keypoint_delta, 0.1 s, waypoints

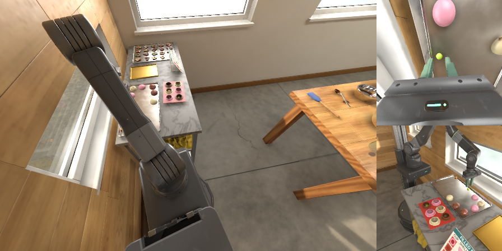R -423 635 631, 0 100 0, 99 0 15, 30. Base. Camera 692, 0 83 56, 100 0 0

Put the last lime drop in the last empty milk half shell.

R501511501 B500501500
